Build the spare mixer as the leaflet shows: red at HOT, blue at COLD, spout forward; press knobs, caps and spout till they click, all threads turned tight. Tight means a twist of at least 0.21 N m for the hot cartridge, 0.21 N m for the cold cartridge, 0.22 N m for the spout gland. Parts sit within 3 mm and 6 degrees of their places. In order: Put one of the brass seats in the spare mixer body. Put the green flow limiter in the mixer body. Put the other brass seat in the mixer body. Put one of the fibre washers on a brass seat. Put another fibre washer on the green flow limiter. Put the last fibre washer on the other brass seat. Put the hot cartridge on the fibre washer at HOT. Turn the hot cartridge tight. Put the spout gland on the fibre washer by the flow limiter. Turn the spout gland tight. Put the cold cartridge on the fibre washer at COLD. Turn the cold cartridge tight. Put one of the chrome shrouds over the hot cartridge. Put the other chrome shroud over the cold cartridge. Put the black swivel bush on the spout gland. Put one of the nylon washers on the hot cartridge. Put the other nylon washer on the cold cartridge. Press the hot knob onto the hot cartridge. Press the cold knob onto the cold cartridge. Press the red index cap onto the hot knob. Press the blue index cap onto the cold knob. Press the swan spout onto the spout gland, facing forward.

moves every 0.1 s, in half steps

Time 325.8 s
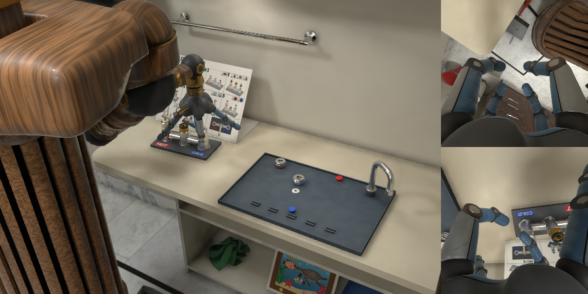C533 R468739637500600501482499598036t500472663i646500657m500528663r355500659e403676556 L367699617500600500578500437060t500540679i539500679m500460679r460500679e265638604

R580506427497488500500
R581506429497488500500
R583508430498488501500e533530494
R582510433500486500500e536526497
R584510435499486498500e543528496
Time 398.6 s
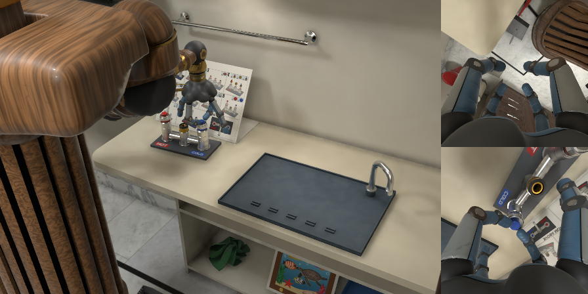C533 R468735659500600500563500578022t500479664i615500677m501521664r385500677e412664570 L367699617500600500578500437060t500540679i539500679m500460679r460500679e265638604

Rt500494499i517500491m500507499r483500491
Ri517500490r483500490
Ri516500489m500501500r484500489
Ri514500490r486500490
Ri510500492r490500492
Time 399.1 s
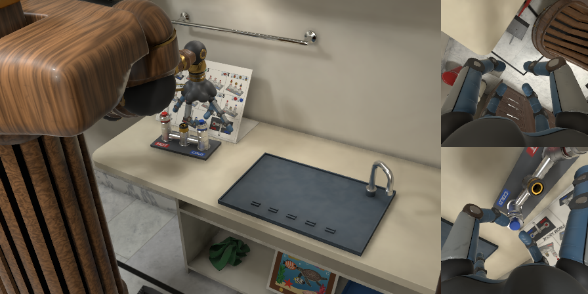C533 R468734659500600500562500578034t500473663i641500662m500527663r359500662e412664570 L367699617500600500578500437060t500540679i539500679m500460679r460500679e265638603

R499498496
R497498497i502500498
Ri504500496
Rr499500499
hold
hold
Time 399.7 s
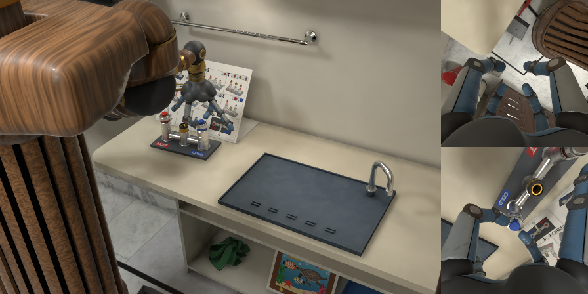C533 R467735659500600500562500578034t500473663i643500660m500527663r354500658e412664570 L367699617500600500578500437060t500540679i539500679m500460679r460500679e265638603

R502484496
R500472497
R500474497
R502484496
R503492497
